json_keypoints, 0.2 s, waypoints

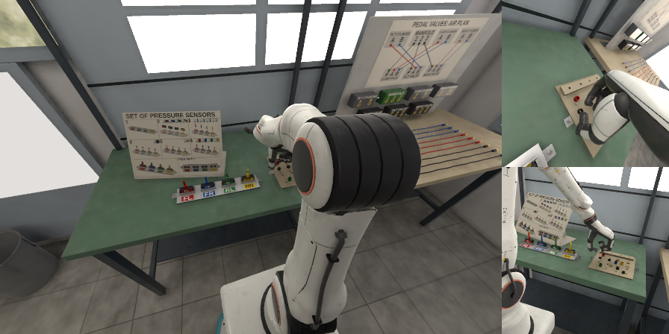R 572 -177 906, 0 2 -100, 49 -87 -2, 9, tips 25 45 154, 25 89 157, 9 62 105, -14 57 94, -31 55 84. Base. Camera 20 131 1492, 68 -21 -70, -30 -95 0
{"arm": {"points": [572.2, -179.4, 1026.4, 565.0, -164.2, 906.7, 579.2, -189.4, 906.2], "thumb": [24.6, 44.9, 154.2], "index": [25.1, 88.7, 156.6], "middle": [9.0, 61.6, 105.0], "ring": [-14.2, 56.8, 93.9], "little": [-30.5, 55.4, 84.2]}, "base": [0.0, 0.0, 0.000]}

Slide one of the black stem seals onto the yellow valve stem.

{"arm": {"points": [571.7, -191.0, 1017.6, 565.4, -177.7, 897.7, 578.6, -203.7, 897.6], "thumb": [23.8, 44.8, 153.5], "index": [24.9, 87.9, 156.0], "middle": [8.9, 61.6, 105.1], "ring": [-14.2, 56.9, 94.0], "little": [-30.2, 55.4, 84.3]}, "base": [0.0, 0.1, 0.000]}
